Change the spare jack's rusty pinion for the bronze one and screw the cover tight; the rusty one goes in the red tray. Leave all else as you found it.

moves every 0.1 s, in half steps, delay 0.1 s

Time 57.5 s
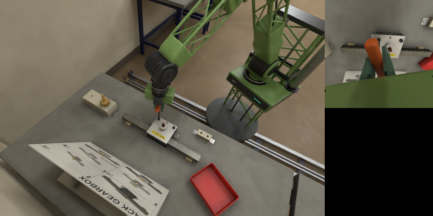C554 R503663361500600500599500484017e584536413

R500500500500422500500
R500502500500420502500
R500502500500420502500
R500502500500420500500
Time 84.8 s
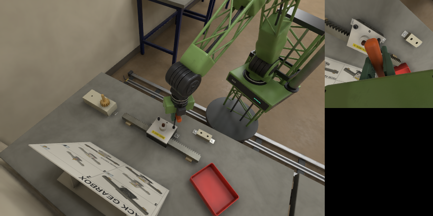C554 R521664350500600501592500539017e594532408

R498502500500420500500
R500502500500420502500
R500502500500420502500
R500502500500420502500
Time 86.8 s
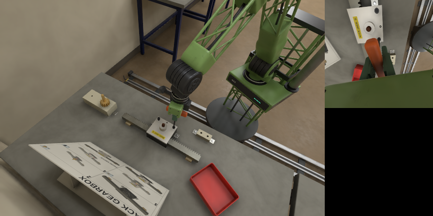C554 R521662350499600500551500586017e595531408

R500500500500580500500
R500500500500578500500
R500500500500578498500
R500500500500580498500
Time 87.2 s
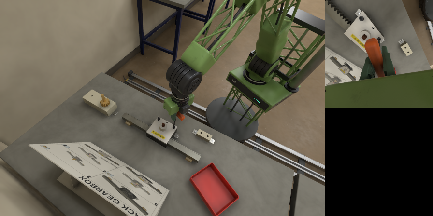C554 R521662350500600500591500542017e595532408

R500500500500582500500
R500500500500582500500
R500498500500582500500
R500500500500582500500
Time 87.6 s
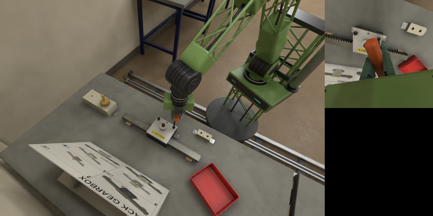C554 R521662350500600500598500481017e595532408

R500500500500582500500
R500500500500582500500
R500500500500580500500
R500500500500580500500
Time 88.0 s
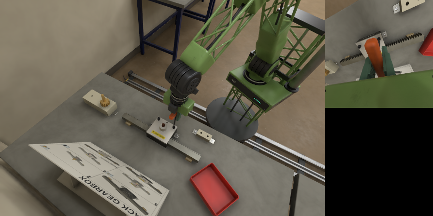C554 R521662350500600500573500432017e595532408

R500500500500582500500
R500498500500582500500
R500498500500582500500
R500500500500582500500
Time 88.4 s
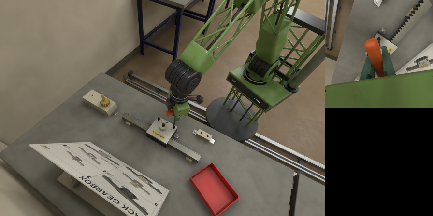C554 R521662350501600500520500402017e595532408

R500500500500582500500
R500500500500582500500
R500500500500580500500
R500500500500578500500
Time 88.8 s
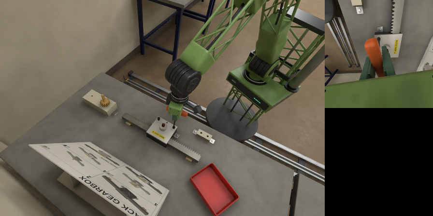C554 R521662350500600500451500413017e595532409

R500500500500578500500
R500498500500578500500
R500500500500580500500
R500500500500580500500
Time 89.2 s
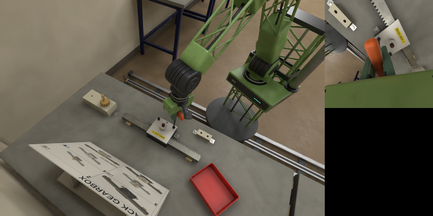C554 R521662350500600500410500456017e595532409

R500500500500578500500
R500500500500576500500
R500504500500554500500
R500510500500522500500
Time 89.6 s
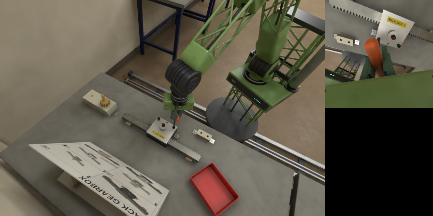C554 R521662350500600499401500512017e595532409

R500512500
R500508500500500500500
R500504500
R500502500
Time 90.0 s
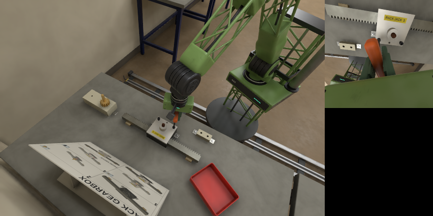C554 R521664350500600499401500517017e594532408

hold
hold
R500502500500466500500
R500502500500432500500
R500502500500422500500
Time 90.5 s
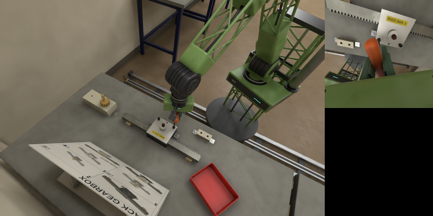C554 R521664350500600499400500491017e594532408

R500502500500420500500
R500502500500420500500
R500502500500420500500
R500502500500420500500
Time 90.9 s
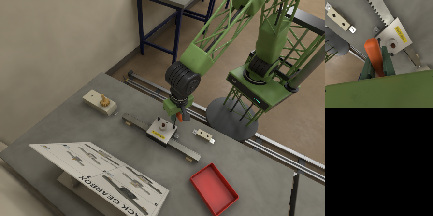C554 R521664350501600500423500436017e594532408

R500502500500420500500
R500502500500418500500
R500502500500418500500
R500502500500420500500
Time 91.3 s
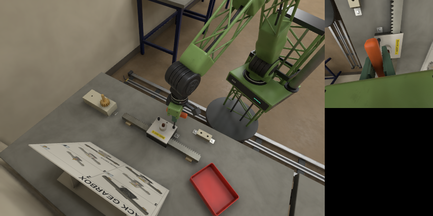C554 R521664350501600500467500406017e594532408

R500502500500420500500
R500502500500420500500
R500502500500420500500
R500502500500420500500
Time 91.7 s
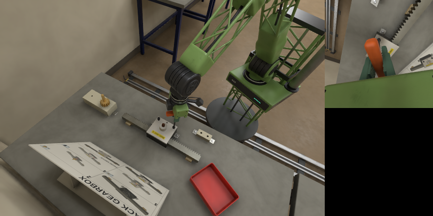C554 R521664350501600500527500404017e594532408

R500502500500420500500
R500502500500420500500
R500502500500418500500
R500502500500418500500
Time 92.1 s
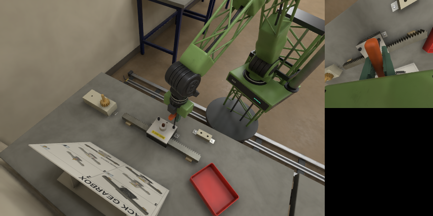C554 R521664350501600500582500443017e594532408

R500502500500420500500
R500502500500420500500
R500502500500420500500
R500502500500420500500
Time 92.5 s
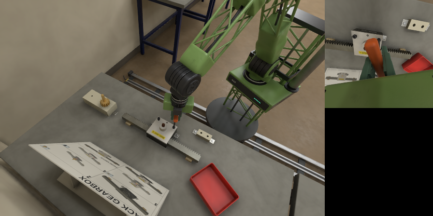C554 R521664350500600500600500501017e594532408

R500502500500420500500
R498502500500420500500
R498502500500420500500
R500502500500420502500
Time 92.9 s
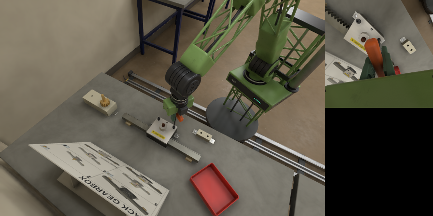C554 R521664350500600500581499558017e594532408

R500502500500420502500
R500502500500420500500
R498502500500420500500
R498502500500420500500
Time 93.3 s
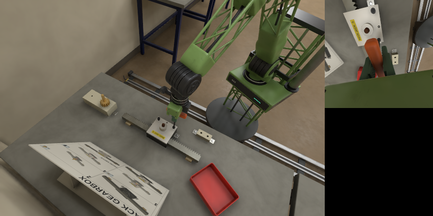C554 R521664350500600500533500594017e594532408

R498502500500420500500
R500502500500420500500
R500502500499424502500
R500502500500438502500
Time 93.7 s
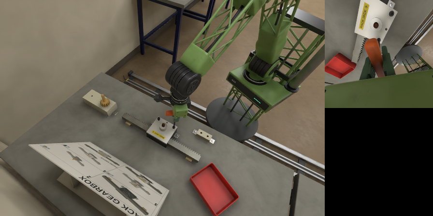C554 R521664350500600500473500596017e594532408

R498498500500458500500
R498490499500484500500
R500484500500514500500
R500486500500546502500
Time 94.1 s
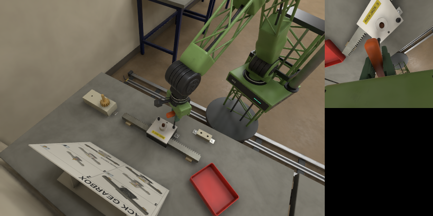C554 R521663350500600500458500591017e594532408

R500496500500570502500
R500500500500578500500
R500498500500578500500
R500498500500578500500
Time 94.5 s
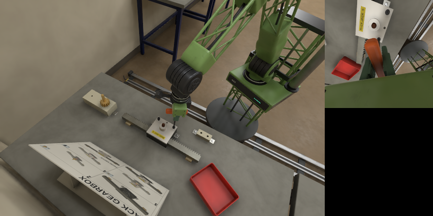C554 R521662350499600500516500599017e595531409

R500500500500578500500
R500500500500578500500
R500500500500580500500
R500500500500580500500
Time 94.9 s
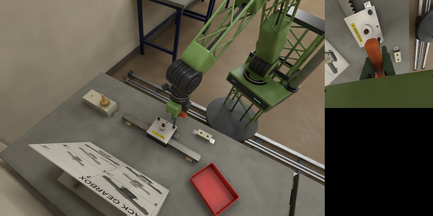C554 R521662350500600500569500572017e595531408

R500500500500578500500
R500500500500578500500
R500500500500580500500
R500500500500582500500
